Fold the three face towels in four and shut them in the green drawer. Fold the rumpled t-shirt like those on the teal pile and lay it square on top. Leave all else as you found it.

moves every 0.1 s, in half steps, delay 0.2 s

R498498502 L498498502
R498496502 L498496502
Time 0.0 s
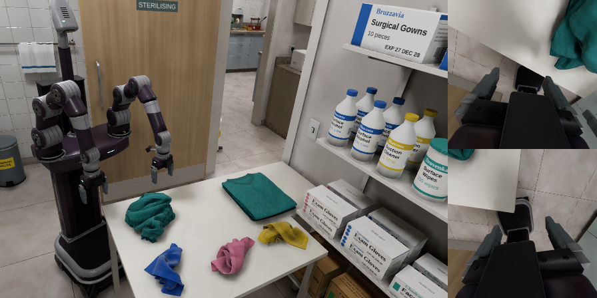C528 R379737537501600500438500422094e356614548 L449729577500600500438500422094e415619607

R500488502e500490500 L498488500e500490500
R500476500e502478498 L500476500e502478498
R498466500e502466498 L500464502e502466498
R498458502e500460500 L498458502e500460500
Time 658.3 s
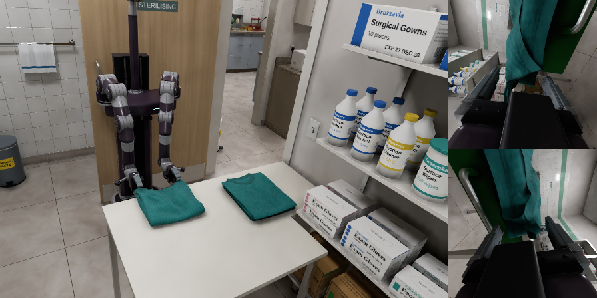C528 R423753570550508414504400493094e387681629 L467753599549505413497600505094e437685669

R512500482 L512498482
R509500485 L508500487
R506498491 L506498491
R503498496 L503498496
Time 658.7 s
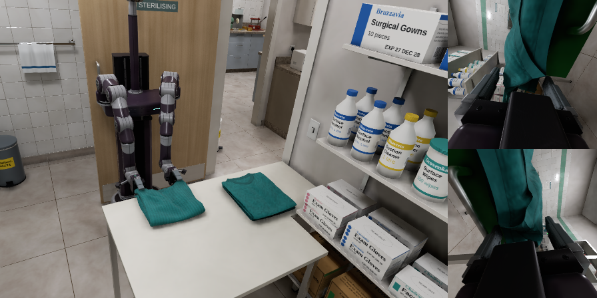C528 R425753566550507414504400494094e387682629 L469753595550505413497600505094e438686669

hold
R500498502
hold
L500496502
R500494502498500500500 L500494502
R499490504 L498490502498500500500
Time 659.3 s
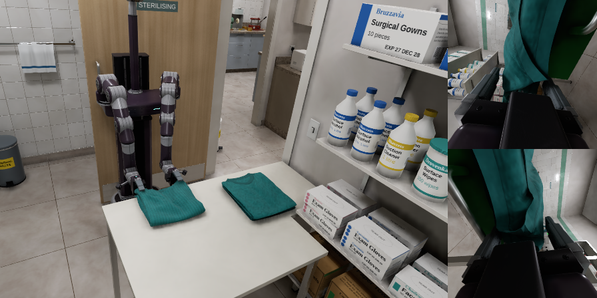C528 R426753565550507414504400494094e387682629 L470754593549505413497600505094e438686668

R499488504496500497500 L498484502
R499484504 L497482504498500500500
R497484506496500497500 L497484506498498500500
R497484507 L497484507
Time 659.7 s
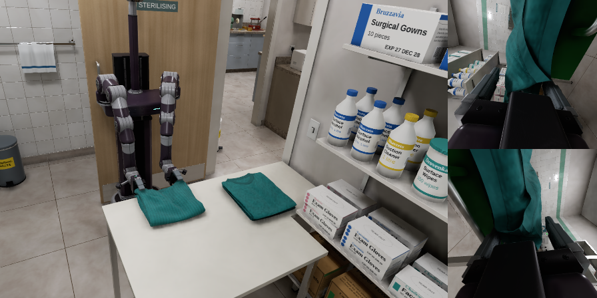C528 R426752565550506414503400495094e387682629 L470752593549505413497600504094e438685668

R494486509 L496486511498500498500
R494486511 L494486511
R494486511 L494488511
R496484509 L494484509
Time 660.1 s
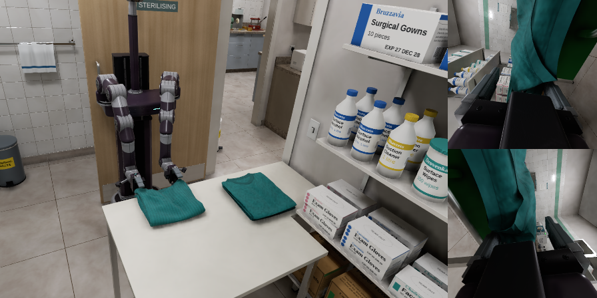C528 R425749566550504413502400497094e387679628 L469749595550504413498600503094e437681667

R497484507 L497484507
R497482507 L497484506
R499482506 L499482504
R500484502 L499482504
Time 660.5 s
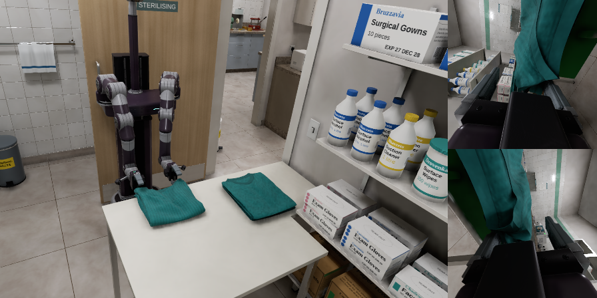C528 R424746568550504413502400497094e388675628 L468746597550503413498600503094e437677667

R500482500 L500482500
R500482498 L502482498
R503482496 L502484498
R503484496 L503484496
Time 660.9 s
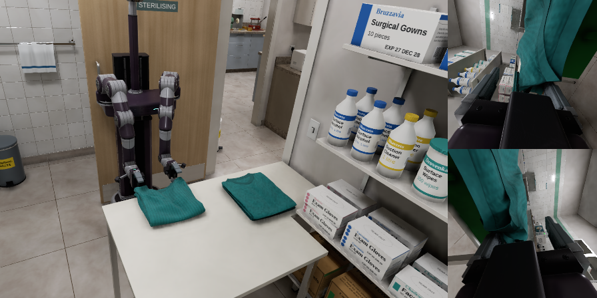C528 R424743568550504413502400497094e388673628 L468743597550503413498600503094e437675666

R505484495 L503486494
R505486495 L505486495
R503488494 L503488496
R503492496 L503490496
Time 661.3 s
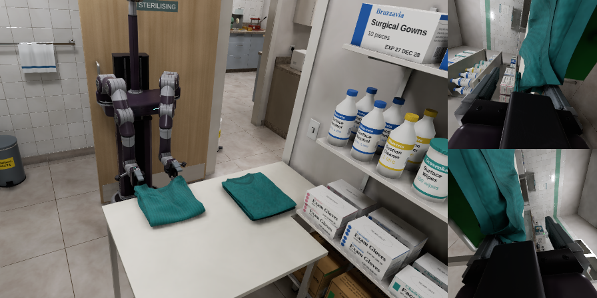C528 R425740567550504413502400497094e389670627 L469740596550503413498600503094e437672665

hold
R500496502
hold
hold
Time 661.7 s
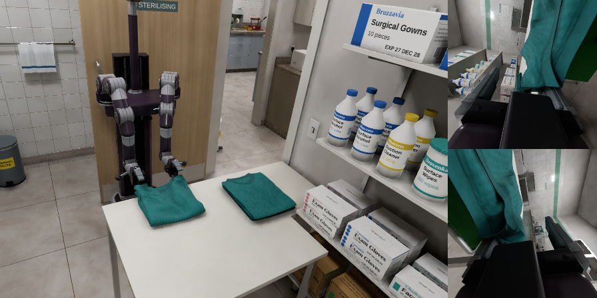C528 R425738566550504413502400497094e389668626 L469738595550503413498600503094e438670665

hold
R497498504 L497498504
R497498507 L497498507
R494498511 L494496511
R493496515498502500500 L493496515
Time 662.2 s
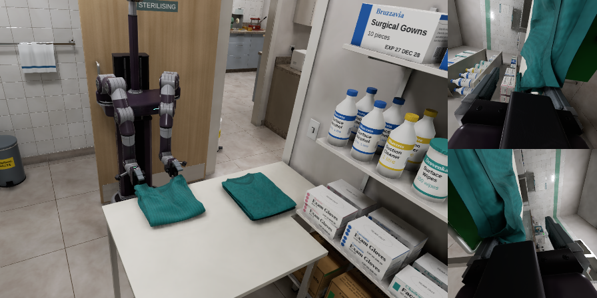C528 R425738566550504413502400497094e389668626 L469738595550503413498600503094e438670665

R491496515 L491498517
R491496515 L493498515
R493496515 L493496515
R493496515 L493496515
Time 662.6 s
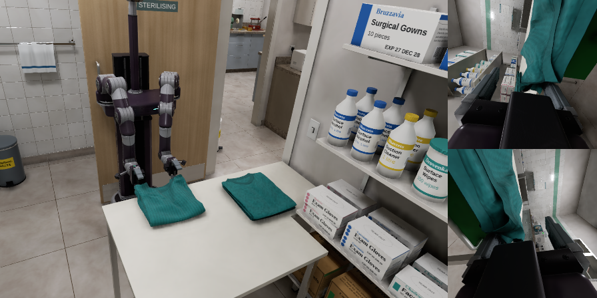C528 R423738569549503413502400497094e389668627 L467738598550503413498600503094e437669665

R494498511 L494498511
R497498507 L495498507
R497498506
hold
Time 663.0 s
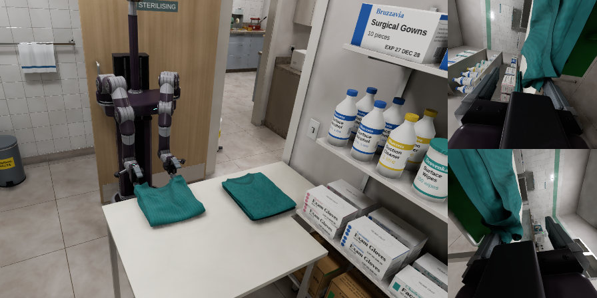C528 R422738572549503413502400497094e389668628 L466738600550503413498600503094e436669666

L500498502
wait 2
R500494502 L500494502
R500488502498498498500 L499488504498500500500
R499484504496498497500 L499484504496500499500
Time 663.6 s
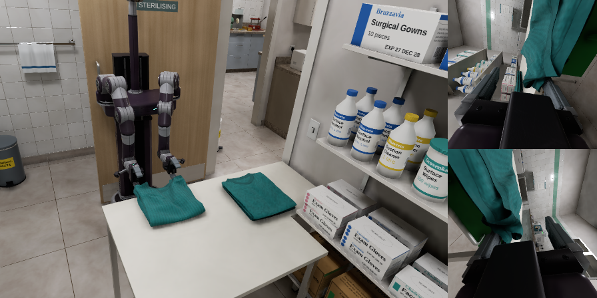C528 R422738572549503413502400497094e389667628 L466738600550503413498600503094e436669666

R499482504496500497500 L499482504
R506484503496500499500 L498484500498500498500
R510488502 L495488493
R514492501 L492494490498500500500
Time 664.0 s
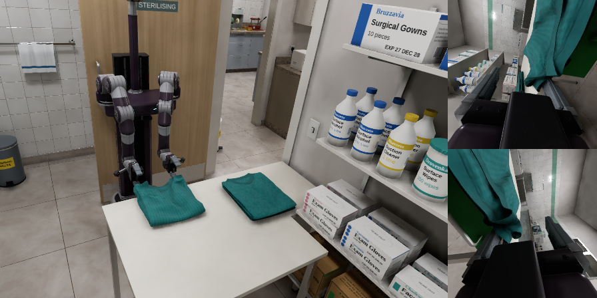C528 R422735572550501413500400499094e389666628 L466734601550502413499600501094e435666666

R516494501 L492494488
R514494499 L494496489
R511494498 L498496489
R503496494 L505496495
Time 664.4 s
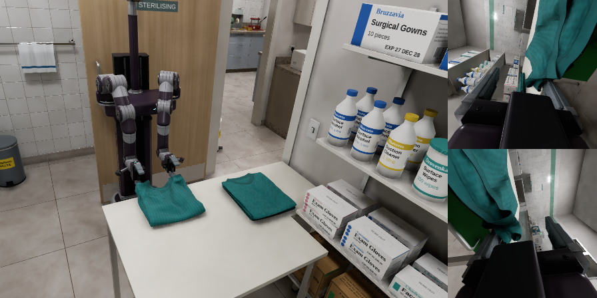C528 R425733572550500413500400500094e391665629 L464733598550501413499600500094e434666665

R494496491 L512496500
R490498488 L516496503
R490498488 L518498503
R494498489 L514498501
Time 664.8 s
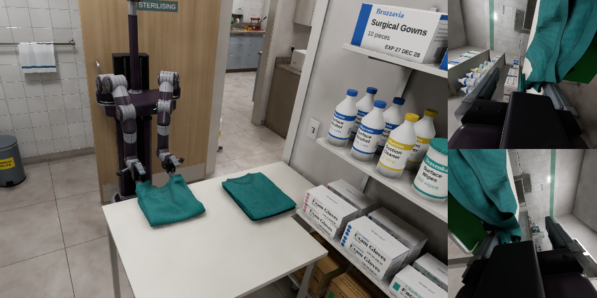C528 R425733570550500413500400500094e391665628 L465733597550501413499600500094e435666665

R498498491 L511498498
R505498497 L501496494
R512496500 L494498491
R518496503 L490498488
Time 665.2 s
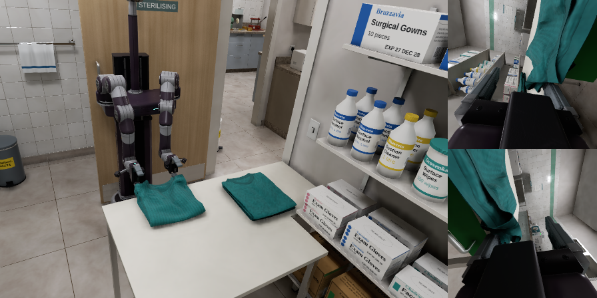C528 R424733568550500413500400500094e389665626 L469733597550501413499600500094e438666665

R516498501 L492498488
R507498497 L501498494
R495498493 L510498500
R491498492 L512498502
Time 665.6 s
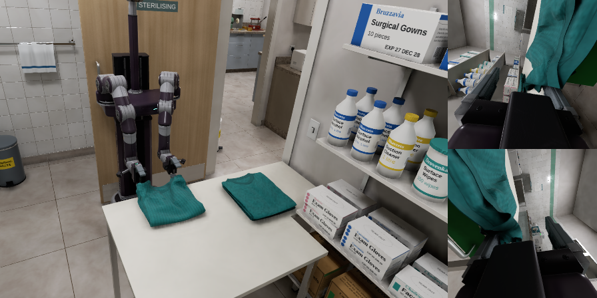C528 R427733567550500413500400500094e391665627 L467733594550500413499600500094e436667664

R493498495 L507498503
hold
L502498502
R500498502
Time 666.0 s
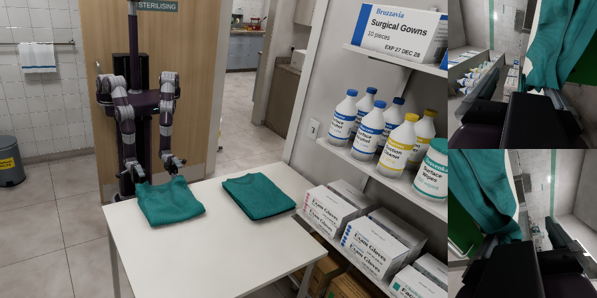C528 R426733566550500413500400500094e390665626 L469733594550501413499600500094e438667664

hold
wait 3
R497500506 L497500507
R493502513 L493502513
R488504518502500500500 L492504519
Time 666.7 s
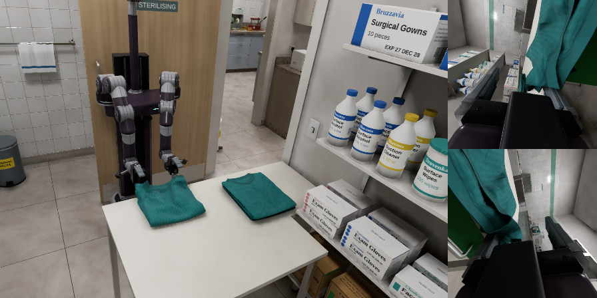C528 R426733566550500413500400500094e389666626 L469733594550501413499600500094e438667664

R486504522504500501500 L490506522
R486506522504500501500 L489506524502500500500
R486506522 L489508524
R485508524502500500500 L488508522
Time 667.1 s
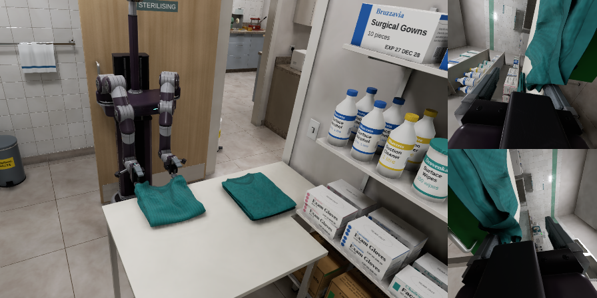C528 R424734569550502413501400498094e389665627 L467734598550501413499600501094e437667665

R487510524 L487510524
R487512524502500502500 L487514524502500500500
R488514522 L488516522
R491516515 L491516517502500500500
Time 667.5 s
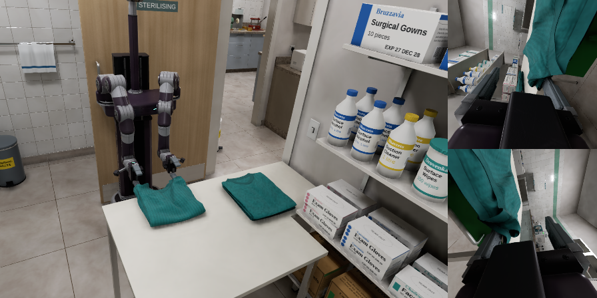C528 R421736574550503413501400497094e389666628 L465736602550502413499600501094e435668666

R494518509 L494516509
R497520504502500500500 L497520504502500502500
R500524502 L500524502
R500526502 L502526502
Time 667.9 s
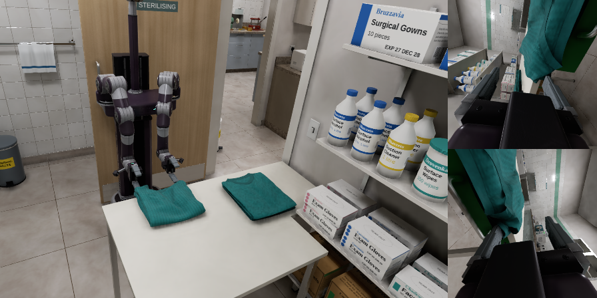C528 R419741577550505414502400496094e388670629 L463741605550503413499600503094e433672667

R500526502502500500500 L500526502
R502524500 L500526502502500500500
R500524500502500502500 L500524498
R503522494502500502500 L505522495502500502500
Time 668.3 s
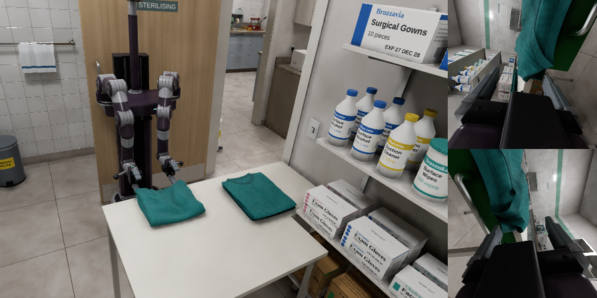C528 R419747577550506414502400494094e387676630 L463747605550504413498600504094e433678668

R506520491 L508520491504500503500
R506516491502500500500 L506514491
R505510495 L503510494
R502504498 L502504498
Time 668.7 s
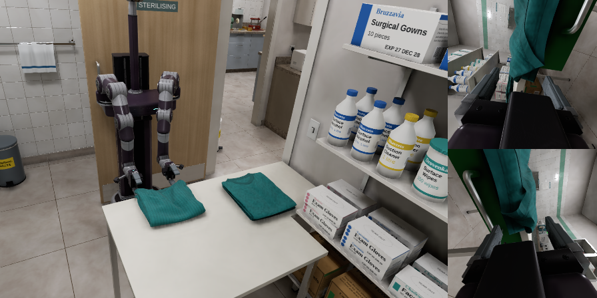C528 R420752575550507414503400494094e387680631 L464752603550506414497600506094e434682669

hold
hold
hold
hold
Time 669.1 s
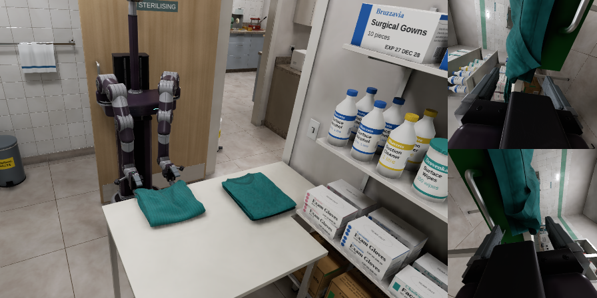C528 R421753574550508414503400493094e387681631 L465753603550507414497600506094e435683669

hold
hold
hold
hold
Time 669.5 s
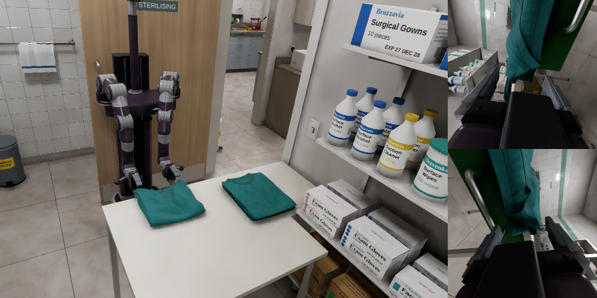C528 R421753574550508414503400493094e387680631 L465753603550507414497600506094e435683669

hold
R503498496 L503498494
R508496489502500502500 L507498487
R512496482 L512498480
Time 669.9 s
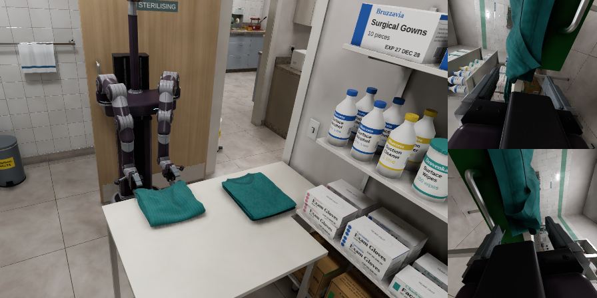C528 R421753574550508414503400493094e387680631 L465753603550507414497600506094e435683669

R515496476 L515498476
R515498476 L515498474
R512498478 L513496476
R512496482 L512496482
